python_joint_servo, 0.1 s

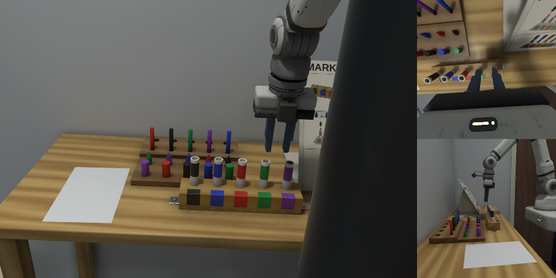R joints -5 14 122 -2 39 10, 500 35 130, 11 -1 -99, -6 -100 0, 25. Torso joints 417. Base. Camera -177 219 463, 90 -6 -43, -4 -100 4
arm.servo_j([-0.089, 0.236, 2.122, -0.031, 0.680, 0.170])
arm.gripper.move(0.025)
torso.move(0.417)
base.move(0.000, 0.000, 0.000)

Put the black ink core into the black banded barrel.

arm.servo_j([-0.169, 0.318, 1.994, -0.030, 0.746, 0.247])
